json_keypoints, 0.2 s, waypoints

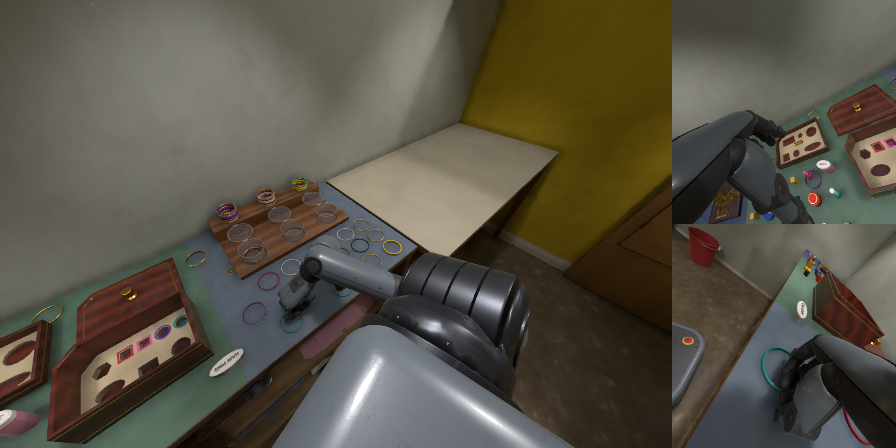R 367 -248 -8, 0 0 -100, 37 93 0, 0, tips 17 37 106, 24 52 108, 6 44 68, -13 40 59. L 537 274 383, 0 0 -100, -100 0 0, 96, tips 17 13 122, 29 -106 123, 6 -107 125, -18 -107 121. Base. Head -54 43. Camera 99 -67 630, 43 -59 -68, -81 -59 0
{"right": {"points": [366.3, -248.8, 112.0, 363.1, -257.8, -8.0, 370.6, -239.2, -7.9], "thumb": [17.4, 37.2, 106.5], "index": [24.4, 51.6, 107.9], "middle": [5.6, 44.0, 67.5], "ring": [-13.3, 40.4, 59.5]}, "left": {"points": [536.5, 273.5, 503.0, 478.5, 273.5, 383.0, 594.5, 273.5, 383.0], "thumb": [16.9, 12.6, 122.0], "index": [29.1, -106.0, 123.5], "middle": [5.6, -106.9, 124.6], "ring": [-18.0, -107.0, 121.0]}, "base": [0.0, 0.0, 0.000], "head": [-0.942, 0.752]}

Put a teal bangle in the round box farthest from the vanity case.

{"right": {"points": [366.7, -249.2, 116.9, 363.5, -258.2, -3.1, 371.0, -239.6, -3.1], "thumb": [18.2, 41.0, 105.1], "index": [24.4, 47.9, 105.7], "middle": [5.6, 44.0, 65.4], "ring": [-13.3, 41.5, 57.4]}, "left": {"points": [536.9, 273.5, 502.9, 478.9, 273.5, 382.9, 594.9, 273.5, 382.9]}, "base": [0.1, 0.0, 0.000]}
